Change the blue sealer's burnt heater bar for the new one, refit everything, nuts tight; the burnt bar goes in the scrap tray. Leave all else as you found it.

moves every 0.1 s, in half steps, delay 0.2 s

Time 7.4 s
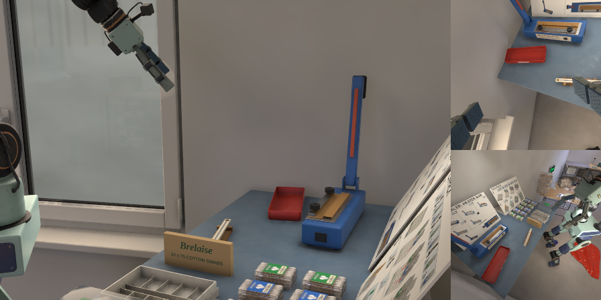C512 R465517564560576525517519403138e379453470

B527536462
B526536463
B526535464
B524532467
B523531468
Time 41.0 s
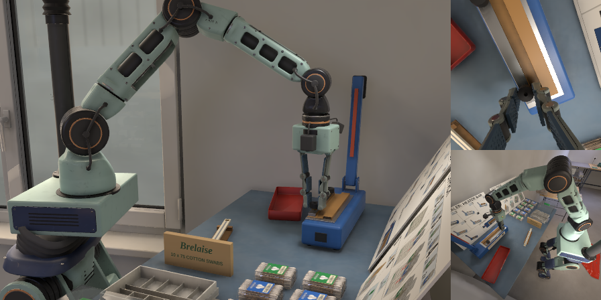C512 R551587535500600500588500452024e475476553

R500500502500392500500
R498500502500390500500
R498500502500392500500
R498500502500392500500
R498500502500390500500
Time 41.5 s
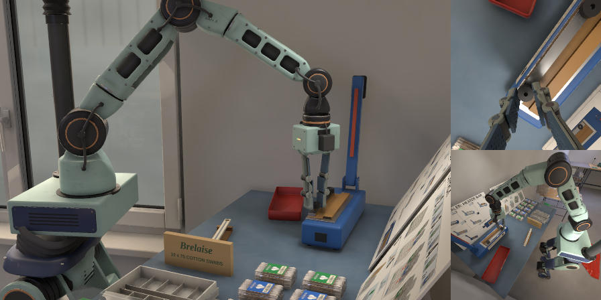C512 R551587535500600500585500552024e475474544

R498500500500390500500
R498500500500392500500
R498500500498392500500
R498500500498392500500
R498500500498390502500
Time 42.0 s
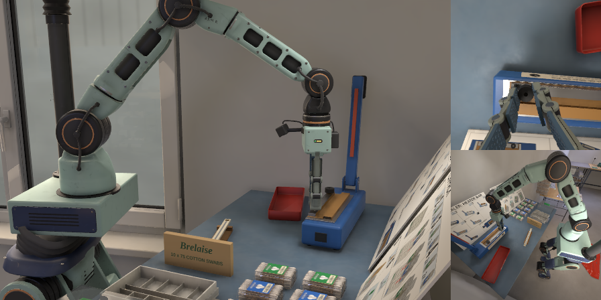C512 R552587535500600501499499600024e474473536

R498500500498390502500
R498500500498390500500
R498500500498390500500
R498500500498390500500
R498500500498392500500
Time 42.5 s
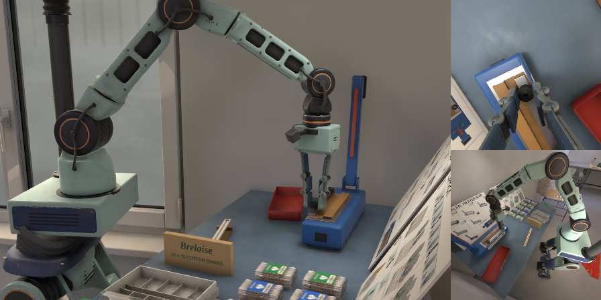C512 R551587535499600500413499549024e475474529

R498500498500392500500
R498500498500390500500
R498500500498392500500
R500498500498392500500
R500496500500392502500
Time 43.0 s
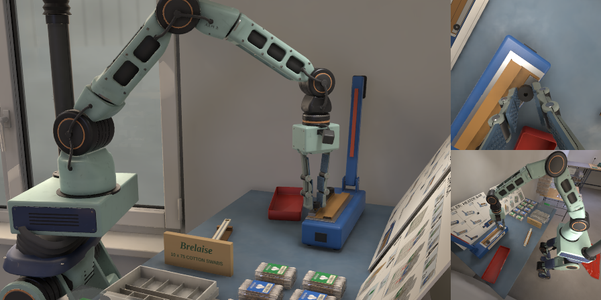C512 R551587536500600500414500449024e475475521

R500496500500394502500
R500498500500414500500
R500498500500432500500
R500498500500464500500
R500500500500488500500
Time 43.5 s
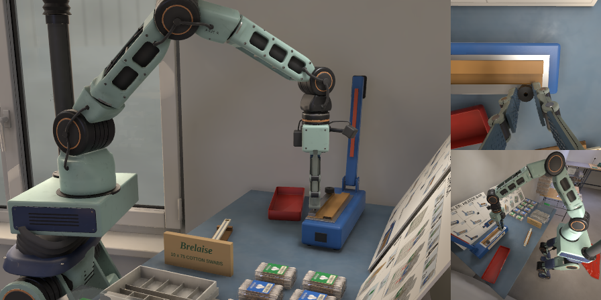C512 R551586536500600500489500401024e475478513

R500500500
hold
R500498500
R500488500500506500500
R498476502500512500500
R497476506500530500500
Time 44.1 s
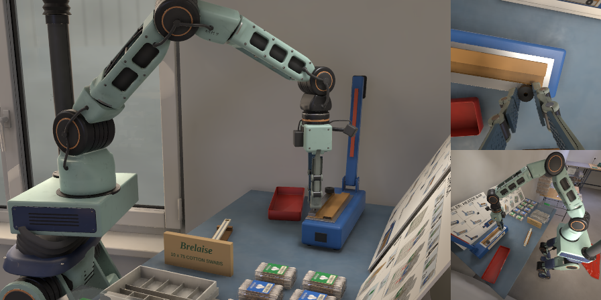C512 R551586536500600500500500400024e475478512

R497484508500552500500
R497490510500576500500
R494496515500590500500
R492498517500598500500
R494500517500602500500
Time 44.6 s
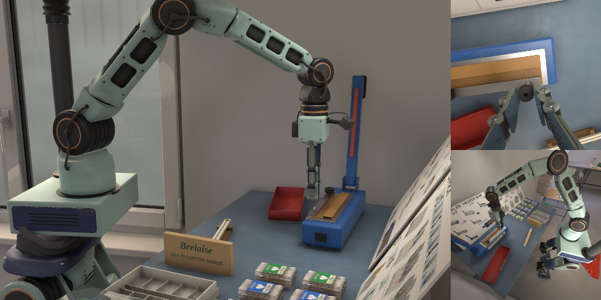C512 R551581537500600500461500408025e473475516

R494500517502604500500
R494500517502604500500
R492500515500604500500
R492500517500606500500
R494500517500606500500
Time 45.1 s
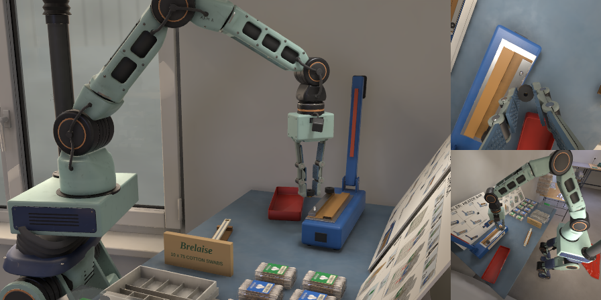C512 R549581542499600500402499480024e472472525

R494500517500602500500
R494502517502604500500
R494504517502604498500
R494508515500604500500
R494510517500604500500
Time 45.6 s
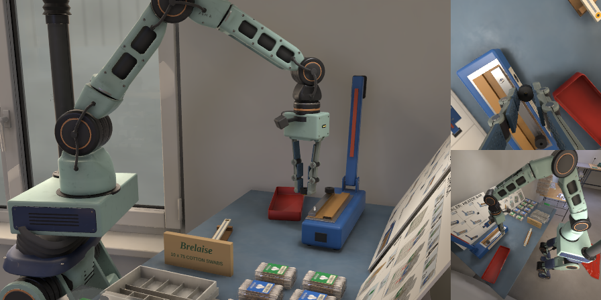C512 R547581546499600500430499571024e470470534

R494516517500604500500
R494524515502598500500
R496544513502576500500
R497562508500548500500
R499572504500524500500
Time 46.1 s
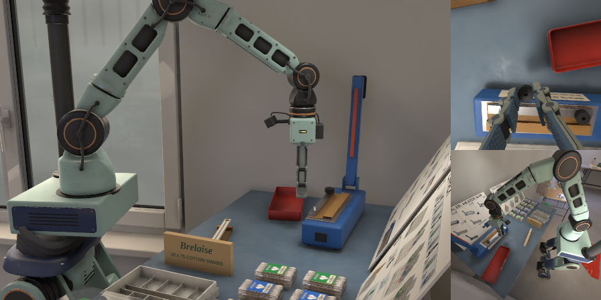C512 R545585551500600500521500598024e470470542

R500574502
R500560500
R500540500
R500524500
R500520500
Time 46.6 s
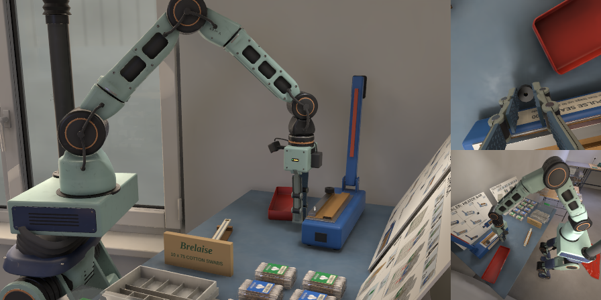C512 R545603552499600500542500591024e477477545

hold
hold
R500502500
R500498500500500500510
R500498500500500500509
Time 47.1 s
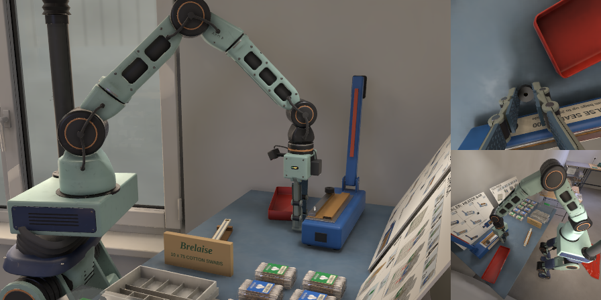C512 R545607552500600501542500591024e479478545

hold
hold
R502494500
R500478500
R500458500
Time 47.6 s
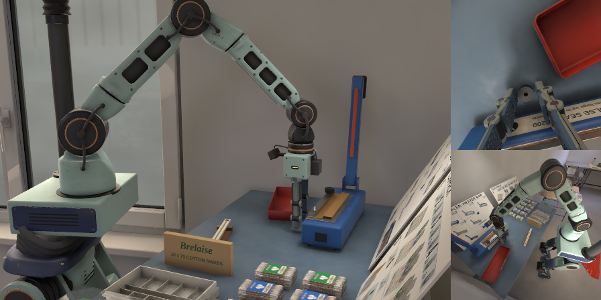C512 R545606552499600501542500591033e479478545

R498438500
R502424500500504500500
R506422503500522500500
R511432511500542500507
R520450517500568500500
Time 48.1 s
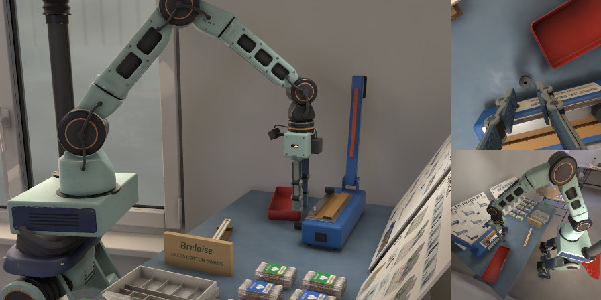C512 R545591552500600501545499589033e473472544

R527470523500588502500
R531486524500598502500
R532494526502602500500
R531500524502602500500
R531500524500602500500
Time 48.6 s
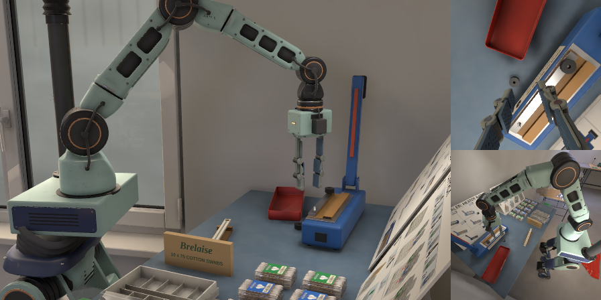C512 R552581557500600500594500534040e472473551

R532502526500604500500
R531500524500602498500
R533500524500602498500
R531500524500600500500
R527502521500590500500
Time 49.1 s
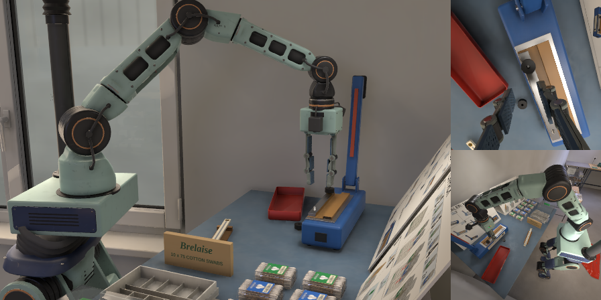C512 R561581564500600500581500441040e477480561

R525502519502578498500
R518500514502556498500
R511500509500536500500
R504500503500518500500
hold
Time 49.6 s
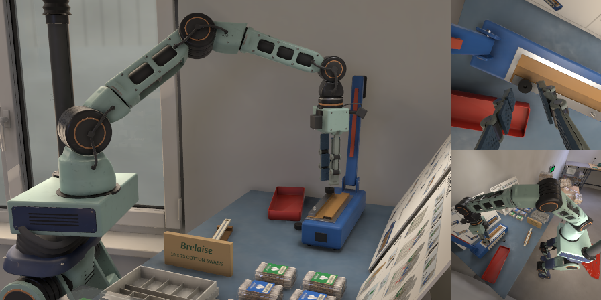C512 R567581569500600500523500403040e481488568

hold
R500500500500500500500
hold
R500502500500500500494
R500510500500504500500
R500520500500506500500
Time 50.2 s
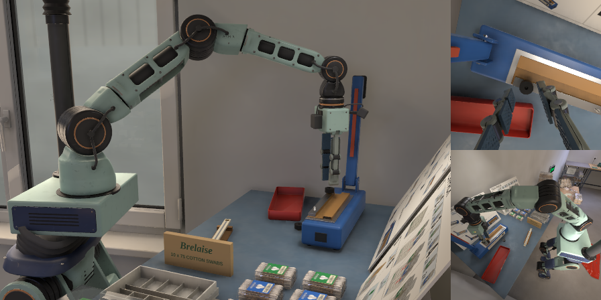C512 R567581569500600500518500402040e482489568

R500526498500506500500
R500524500
R500520500
R500518500
R500512500
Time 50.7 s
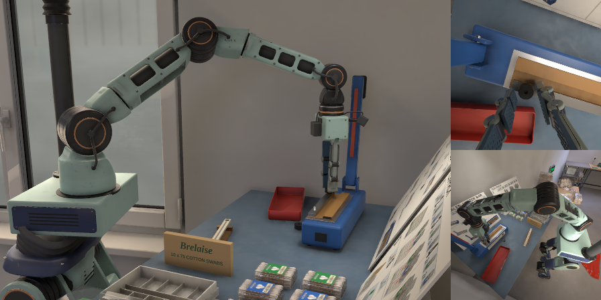C512 R567586569500600500514500401034e483491569

hold
hold
hold
R500498500500500500479
hold
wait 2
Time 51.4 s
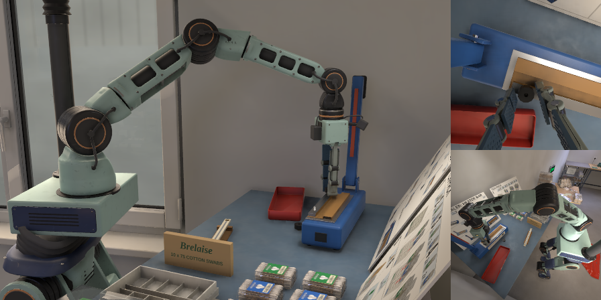C512 R567588569500600500514500401034e483492569

hold
hold
R500500500500476500500
R500500500500432500500
R500500500500400500500
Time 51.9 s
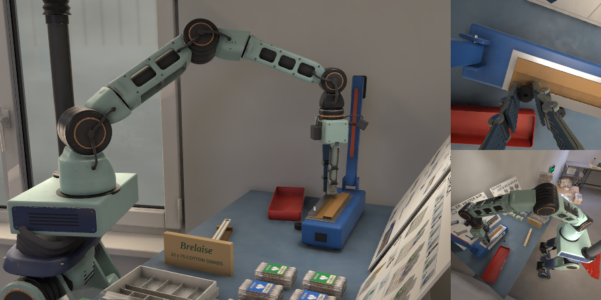C512 R567588569500600500514500401024e483492569

R500500500500390498500
R500500500500388498500
R500500500498392500500
R500500500498392500500
R500500500500390498500
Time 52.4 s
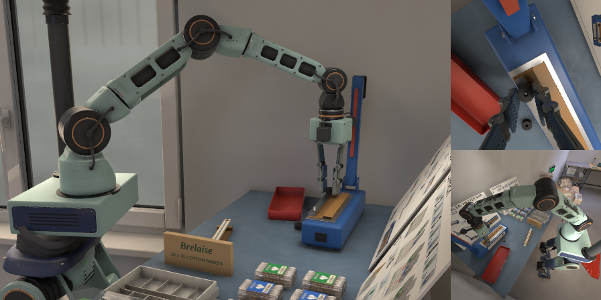C512 R567588569500600500584500446024e484489563

R500500500500390500500
R500500500500392500500
R500500500500390500500
R500500500500390500500
R500500500500392500500
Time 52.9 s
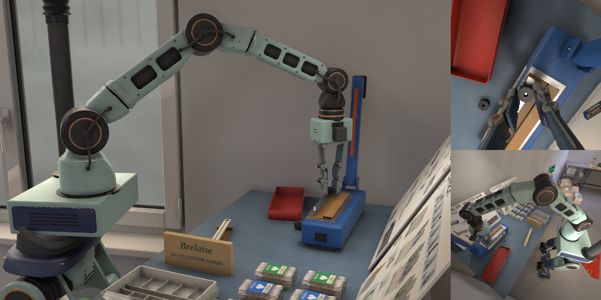C512 R567588569500600500589500545024e485488556

R500500500498392500500
R500500500498392500500
R500500500498388500500
R500500500498390500500
R500500500498392500500
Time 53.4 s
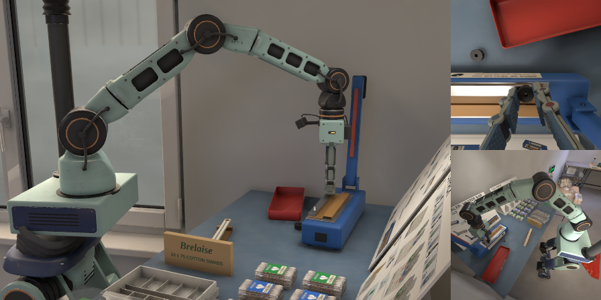C512 R567588569500600500506500600024e487488550

R500498498498392500500
R500498498498390500500
R500498498498390500500
R500498498498390500500
R500498498498392500500
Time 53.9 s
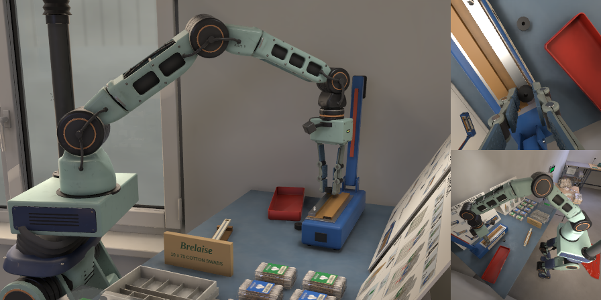C512 R567588569499600500417499555024e488489543

R502498498498390500500
R502498498500392500500
R502498498500392500500
R502498498498390500500
R502498498498392500500
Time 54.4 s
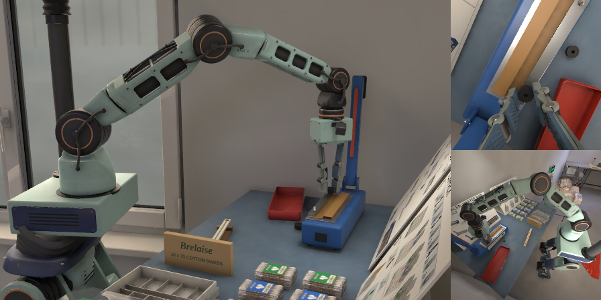C512 R567588569499600500410499456024e490491537

R502498498498390500500
R502498498498390500500
R502498498498404500500
R502498498500424500500
R502498498500450500500
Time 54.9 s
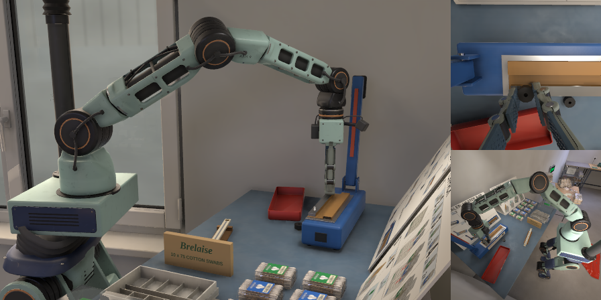C512 R567588569500600500494500400024e492493531

R502500498500476500500
hold
hold
R502500498500502500510
R502500498500502500509
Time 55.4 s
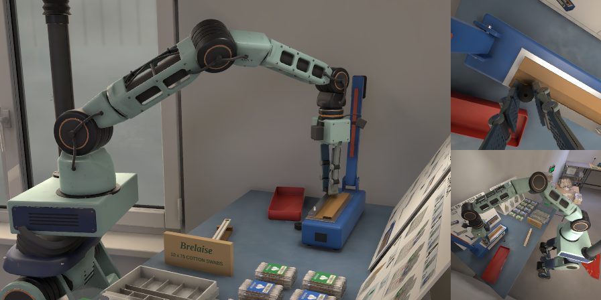C512 R567588569500600500534500406024e492495528

hold
hold
R500500502500508500500
R500500502500546500500
R500500502500588500500
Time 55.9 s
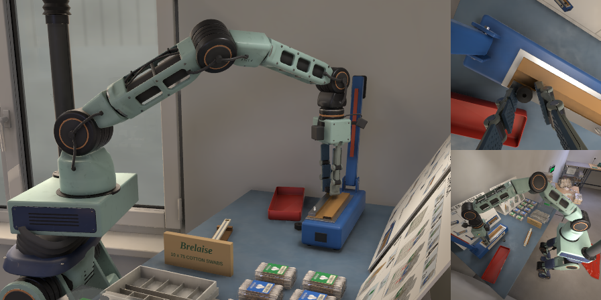C512 R567588569500600500534500406033e492495528

R500500502500608500500
R500498500500608500500
R500500500500608500500
R500500500502610498500
R500500500502610498500
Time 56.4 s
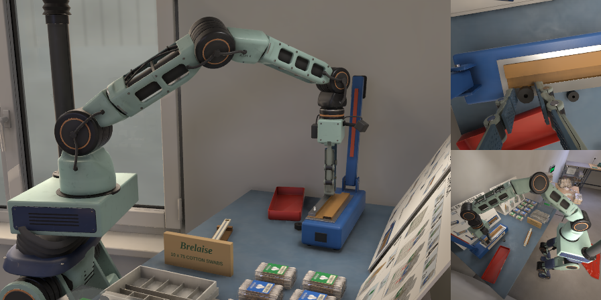C512 R567588569500600500459499409033e491493533

R498500500500610500500
R500500500500608502500
R500500500502610500500
R500500500500608500500
R498500500500608500500
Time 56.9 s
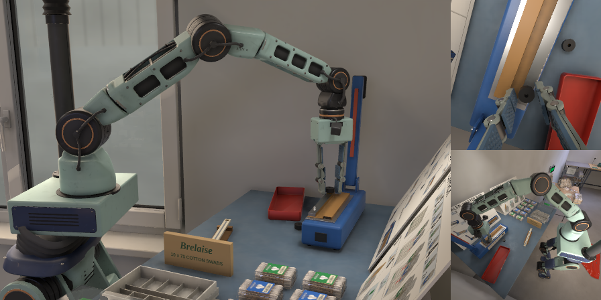C512 R567588569499600500401499490033e489490540

R500500500500608500500
R500498500502608500500
R500498502502610500500
R500500500500608500500
R500500500500610500500
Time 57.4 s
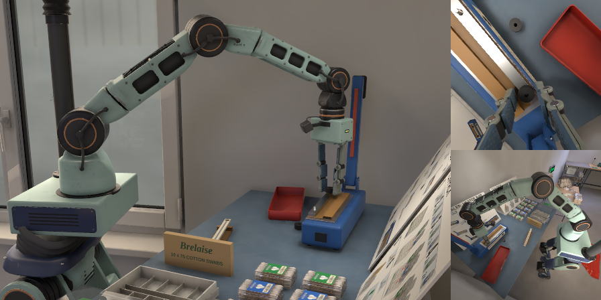C512 R567588569500600500441499581033e488488546

R500500500502608500500
R498502500502606500500
R498502500500606500500
R500500500500610500500
R500500500500608500500
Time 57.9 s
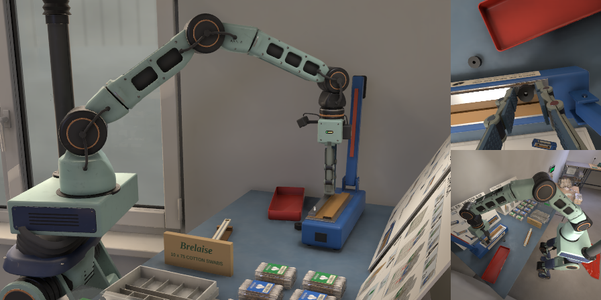C512 R567588569500600501539499592033e486488552

R500500500500608500500
R500500502502608500500
R500500500502610500500
R500500498500608500500
R500500500500610500500
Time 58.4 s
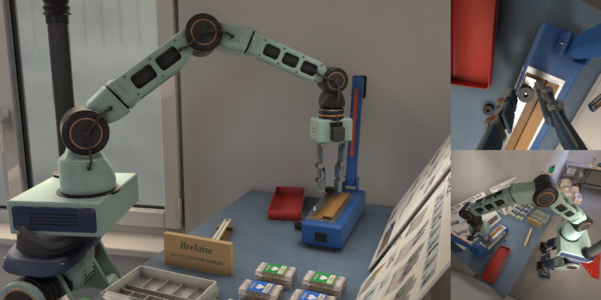C512 R567588569500600500599500512033e484488560

R500500502500608500500
R500500500500610500500
R500502500500606500500
R500500500500584500500
R500500500500560500480
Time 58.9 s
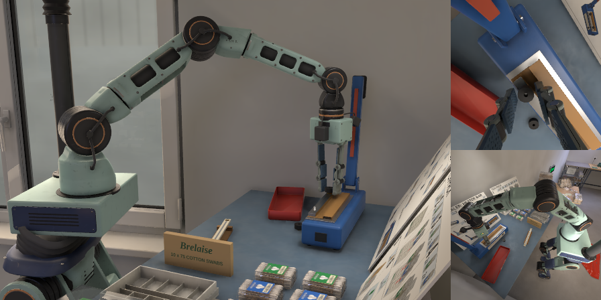C512 R567588569500600500560500420033e483491566

R500500500500536500500
R500502500500514500500
R500500500500504500500
hold
hold
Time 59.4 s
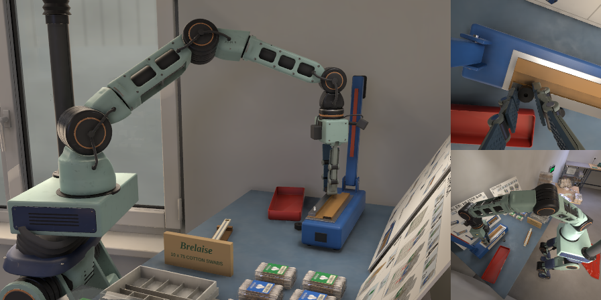C512 R567588569500600500514499401025e483492570

R500500500500454500500
R500500500500406500500
R500500500500392500500
R500500500500394500500
R500500500500390500500
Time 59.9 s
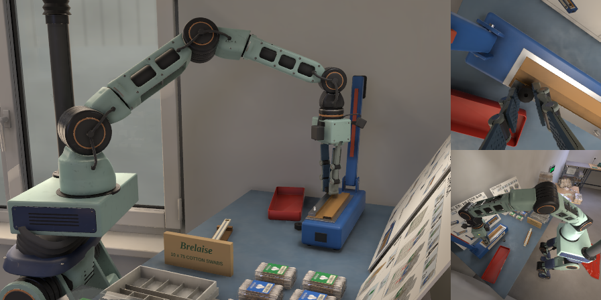C512 R567588569500600500547500412024e483491567

R500500500498392500500
R500500500498392500500
R500500500500390500500
R500500500500390500500
R500500500500392500500
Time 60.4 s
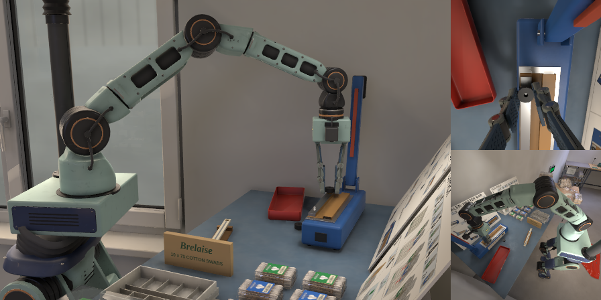C512 R567588569500600500600500495024e484489561

R500500500500392500500
R500500500500390500500
R500500500500392500500
R500500500498392500500
R500498500498392500500
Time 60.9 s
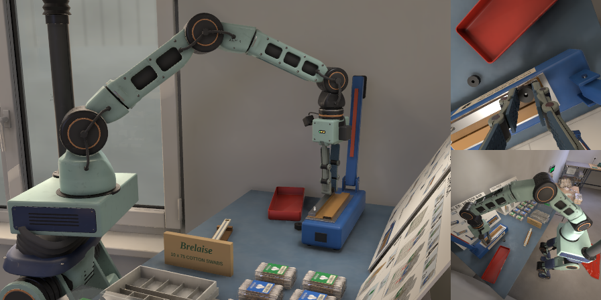C512 R567588569500600500554500584024e486488553

R500498500498392500500
R500498500498390500500
R500498500498388500500
R500498500498390500500
R500498500498392500500
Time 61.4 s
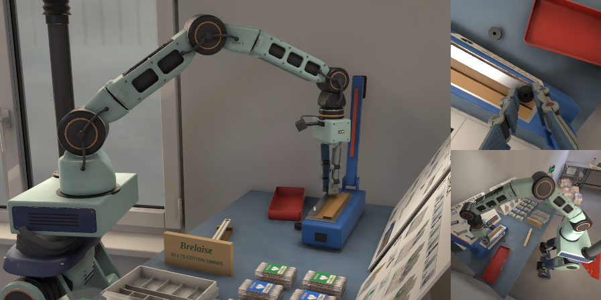C512 R567588569500600500455500590024e487488547

R500498500498392500500
R500498500500390500500
R500498500500392500500
R500498500498392500500
R500498500498392500500
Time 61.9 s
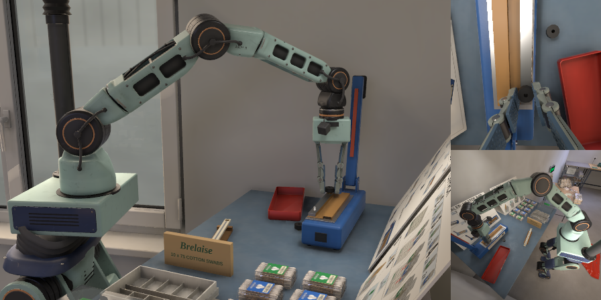C512 R567588569500600500400500506024e489489540

R500498500500392500500
R500498500500390500500
R500498500498390500500
R500498500498390500500
R500498500498394500500
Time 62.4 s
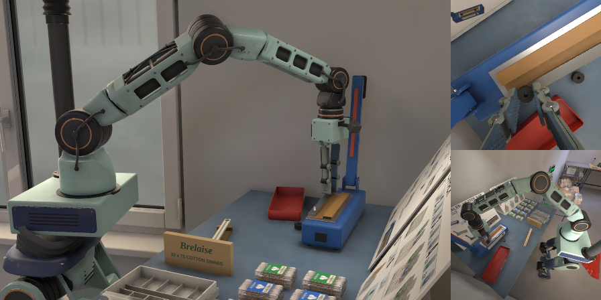C512 R567588569500600500444500417024e490491534

R500498500498410500500
R500498500498432500500
R500498500500464500500
hold
hold
